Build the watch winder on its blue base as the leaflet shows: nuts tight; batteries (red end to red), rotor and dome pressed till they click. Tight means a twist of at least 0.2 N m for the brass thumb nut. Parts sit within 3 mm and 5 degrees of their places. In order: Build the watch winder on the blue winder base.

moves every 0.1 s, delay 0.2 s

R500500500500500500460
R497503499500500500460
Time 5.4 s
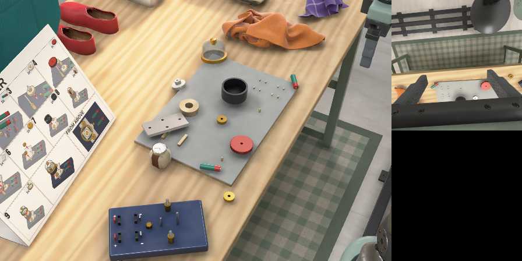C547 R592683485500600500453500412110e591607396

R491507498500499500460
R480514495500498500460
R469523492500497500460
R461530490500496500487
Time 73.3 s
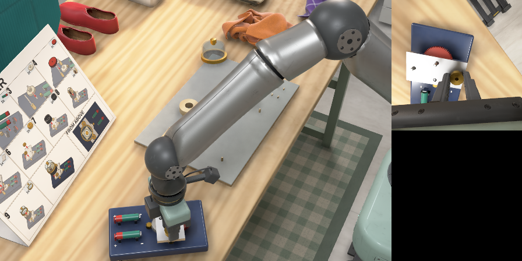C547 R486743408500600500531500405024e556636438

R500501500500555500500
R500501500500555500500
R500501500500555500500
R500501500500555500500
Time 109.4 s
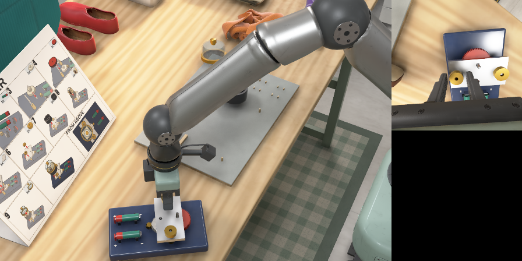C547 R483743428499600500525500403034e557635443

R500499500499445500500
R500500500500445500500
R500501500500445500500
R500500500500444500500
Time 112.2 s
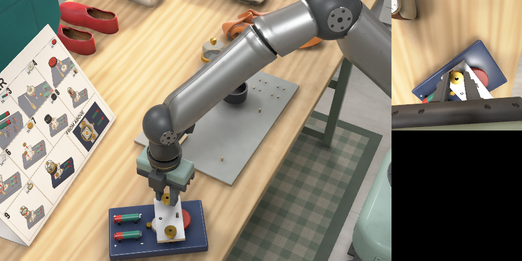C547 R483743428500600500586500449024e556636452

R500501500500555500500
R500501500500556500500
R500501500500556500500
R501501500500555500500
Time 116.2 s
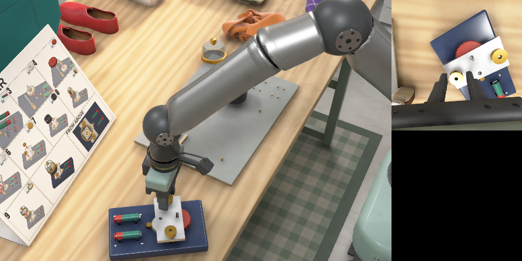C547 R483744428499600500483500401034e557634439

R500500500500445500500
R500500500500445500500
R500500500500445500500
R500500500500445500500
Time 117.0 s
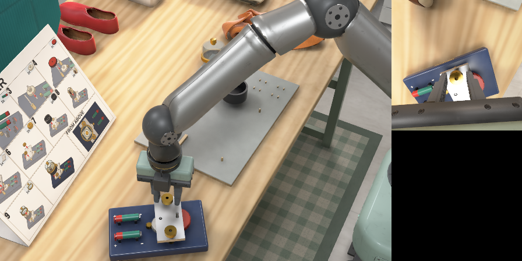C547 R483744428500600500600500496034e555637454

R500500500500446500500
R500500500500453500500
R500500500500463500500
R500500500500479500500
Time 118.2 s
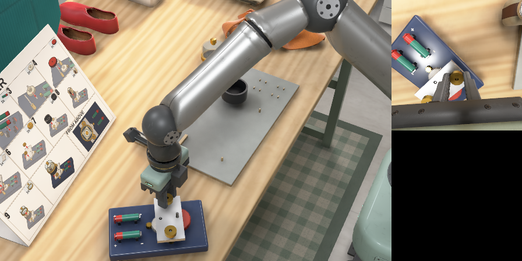C547 R483744429500600500553500585024e554642465

R500500499500551500500
R500500500500554500500
R500500500500555500500
R500500500500556500500
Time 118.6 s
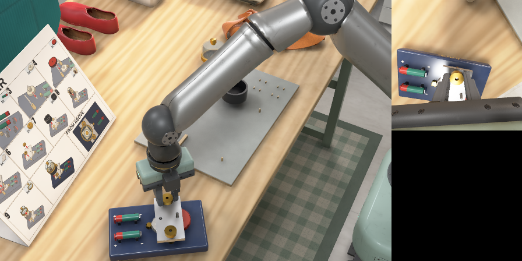C547 R483744429500600500595500532024e555639459

R500500499500556500500
R500500500500555500500
R500500500500555500500
R500501500500556500500
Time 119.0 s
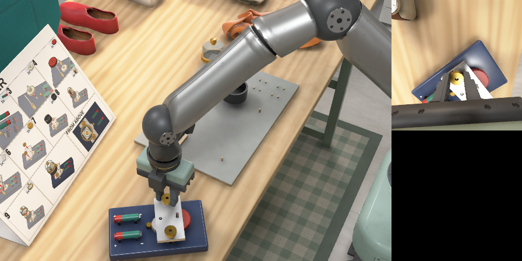C547 R483744429500600500586500449024e556637452

R500501500500556500500
R500501500500555500500
R500501500500555500500
R500501500500555500500
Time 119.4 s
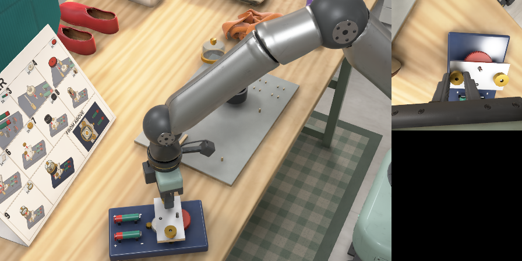C547 R483744429499600499518500402024e557635444

R500501500500555499500
R500501500500555499500
R500501500500555500500
R500501500501555500500
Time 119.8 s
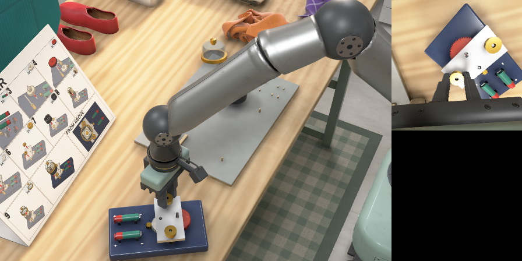C547 R483744429500600500438500421024e558635436

R500501500501556500500
R500501500500555500500e500502486
R500501500500555500500
R500501500500555500500
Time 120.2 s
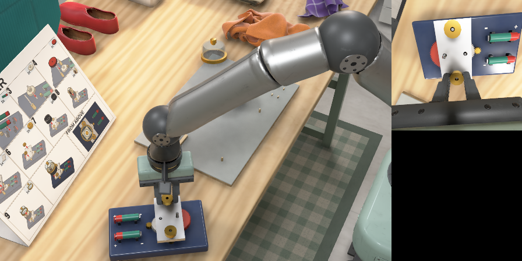C547 R483744429500600500400500495024e558635428

R500501500500554500500
R500500500500547500500
R500500500500537500500
R500500500500521500500
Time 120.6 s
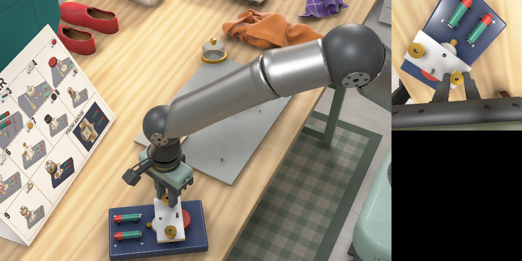C547 R483744429500600500428500570024e559636421

R500500500500507499500
hold
R500500500500500500500
hold
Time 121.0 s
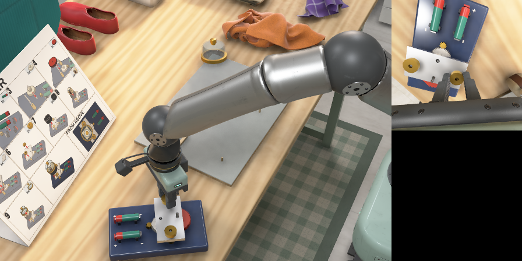C547 R483744428500600500449500586024e559638418

hold
R500500500500500500510
hold
R500500500500497500500
R500500500500484500500
R500500500500470500500
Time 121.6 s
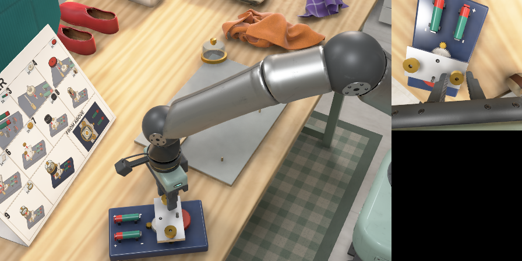C547 R483744428500600500450500586034e559638418

R500500500500457500500
R500500500500448500500
R500500500500446500500
R500500500500445500500
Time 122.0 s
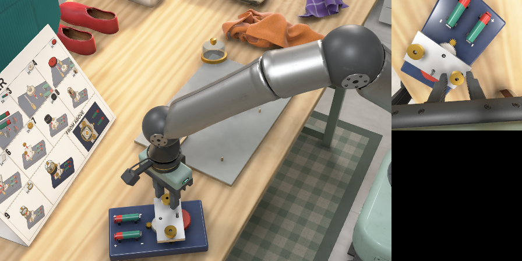C547 R483744428500600500418500558034e559636422

R500500500500445500500
R500500500500445500500
R500500500500445499500
R500500500500445499500
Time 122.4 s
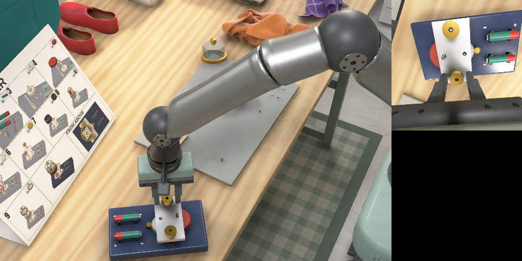C547 R483744428500600501403500477034e558635429

R500500500499445500500
R500500500499445500500
R500500500500445500500
R500500500500444500500
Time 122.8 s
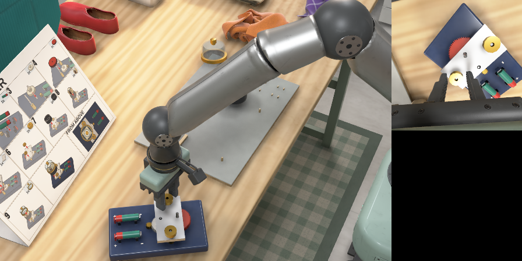C547 R483744428500600500453500412034e557634437

R500500500500445500500
R500500500500445500500
R500500500500445500500
R500500500500445500500
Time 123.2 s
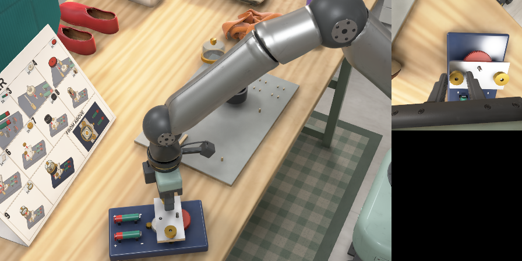C547 R483744428500600500535500407034e556635445

R500501500500445500500
R500501500500445500500
R500500500500445500500
R500500500500445500500
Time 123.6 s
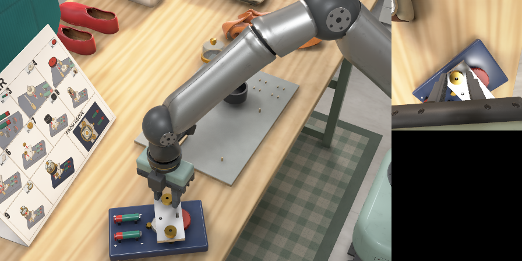C547 R483744428500600500594500465034e555637453

R500500500500445500500
R500500500500446500500
R500500500500453500500
R500500500500463500500
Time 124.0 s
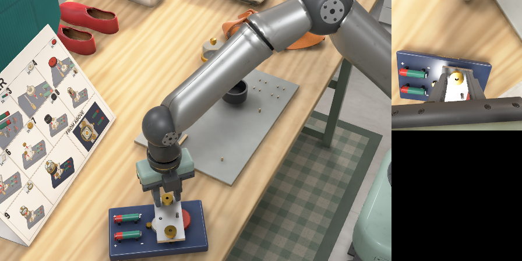C547 R483744429500600500588500547034e554640461

R500500500499479500500
R500500500499493500466
R500500500
hold
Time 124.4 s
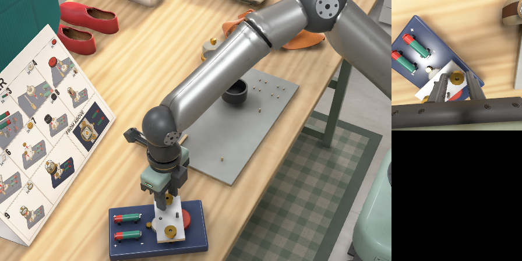C547 R483744428500600500550500587034e553643466

hold
R500500500500503500500
R500500500500516500500
R500500499500531500500
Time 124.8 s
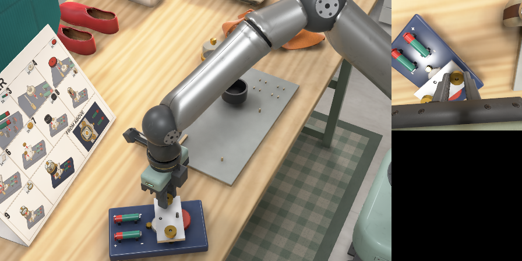C547 R483744429500600500549500587024e553643466

R500501499500543500500
R500501499500551500500
R500501500500555500500
R500501500500555500500
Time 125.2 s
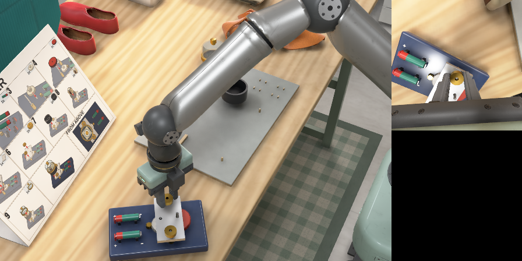C547 R483744429500600499581500559024e554641462

R500501500500555500500
R500501500500555499500
R500501500500555499500
R500501500500555499500
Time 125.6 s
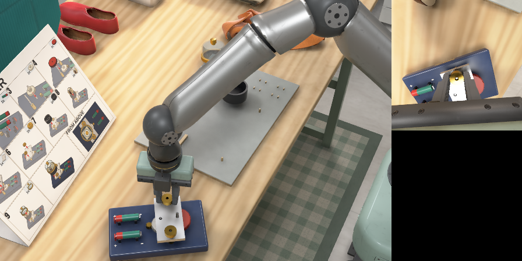C547 R483744429500600499598500478024e555637454

R500501500500555499500
R500501500500555500500
R500501500500555500500
R500501500500555499500
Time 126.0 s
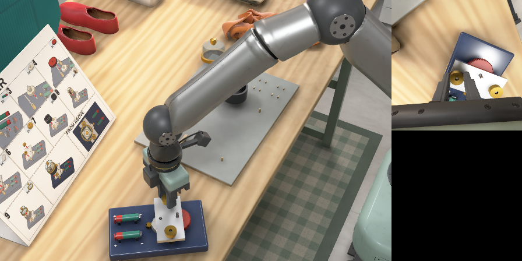C547 R483744429500600499548500413024e556635446

R500501500500556499500
R500501500500556500500
R500501500501555500500
R500501500500555500500
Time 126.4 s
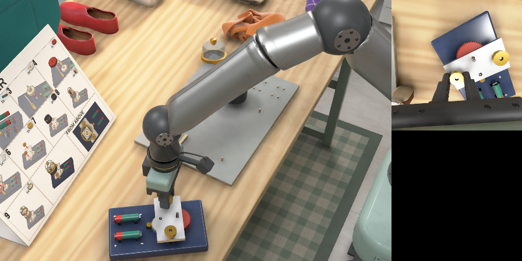C547 R483744429500600500466500406024e557635438

R500501500500555500500
R500501500500555500500
R500501500500555500500
R500501500500555500500
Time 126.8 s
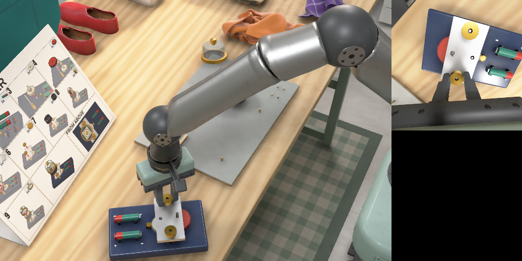C547 R483744429500600500407500464024e558635430

R500501500500555500500
R500501500500554499500
R500501500500547499500
R500501500501537500500
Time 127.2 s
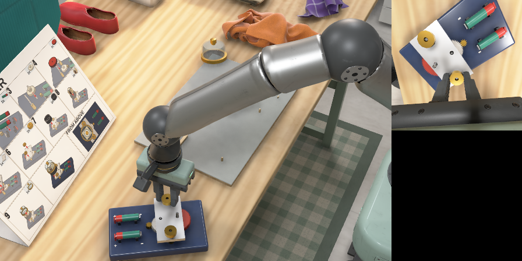C547 R483744429500600500411500546024e559636423

R500500500501521500500
R500500500500507500500
hold
hold
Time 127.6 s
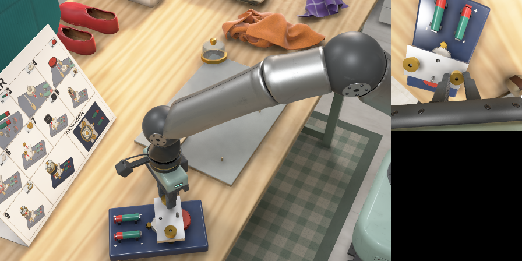C547 R483744429500600500449500586024e559638417

R500500500500500500510
hold
hold
hold
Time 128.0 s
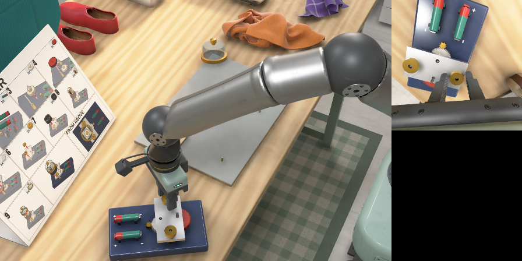C547 R483744428500600500450500587034e559638417

R500500500500491500500
R500500500500477500500
R500500500500463500500
R500500500500452500500
R500500500500446500500
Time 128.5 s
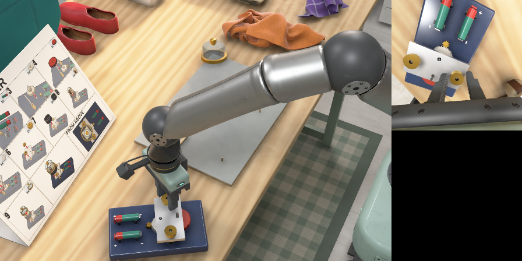C547 R483744429500600500436500577034e559637419

R500500500500445500500
R500500500500445500500
R500500500500445500500
R500500500500445500500
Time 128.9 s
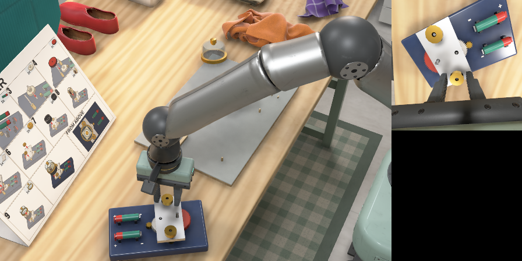C547 R483744428500600500400500509034e558635426

R500500500500445500500
R500500500500445499500
R500500500500445499500
R500500500500445500500
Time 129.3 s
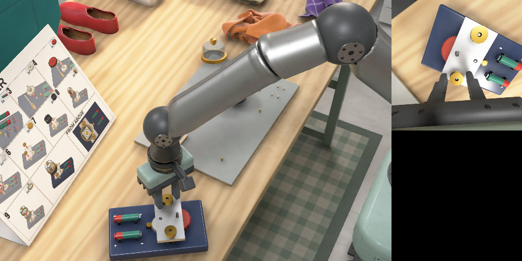C547 R483744428499600500428500431034e558634434

R500500500500445500500
R500500500500444500500
R500501500500444500500
R500500500500445500500
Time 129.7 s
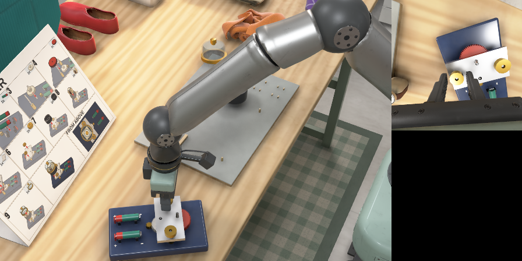C547 R483744428500600500504500400034e557635442

R500500500500445499500
R500500500500445499500
R500500500499445500500
R500500500499445500500
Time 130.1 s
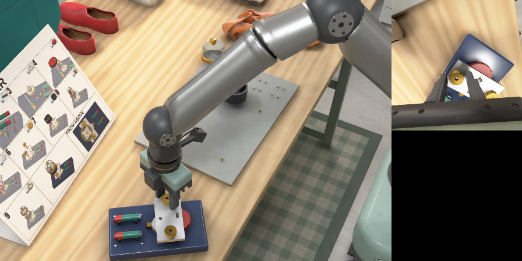C547 R483744429500600500578500438034e556636450

R500500500500445500500
R500500499500445500500
R500500500500445500500
R500500500500449500500
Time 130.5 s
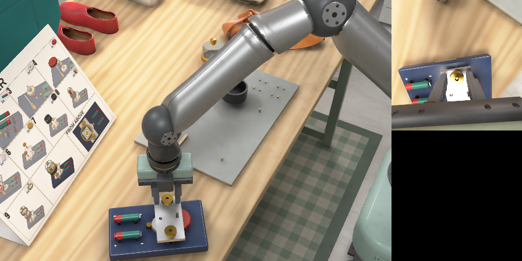C547 R483744428500600500598500518034e555639458

R500501500500457500500
R500500500499471500500
R500500500499487500500
R500500500500497500466
